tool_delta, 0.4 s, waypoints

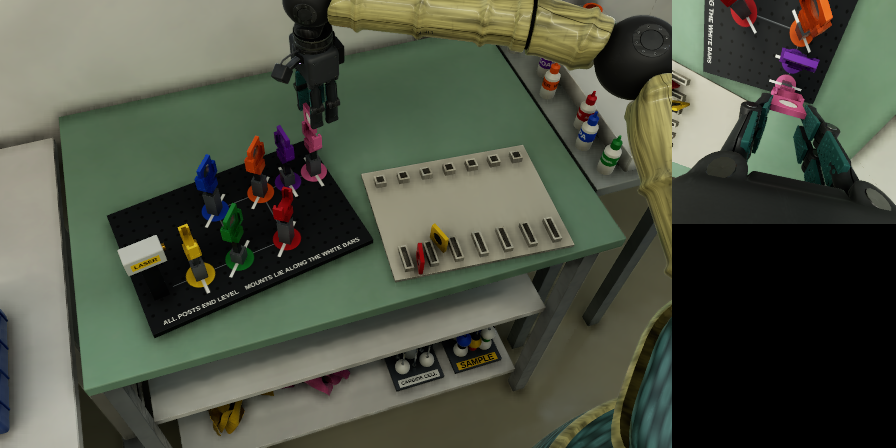R -44 862 874, 1 100 1, -46 0 89, 40. Camera 1849, -1 81 58, 100 1 0

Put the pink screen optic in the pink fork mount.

R498500502500500499496
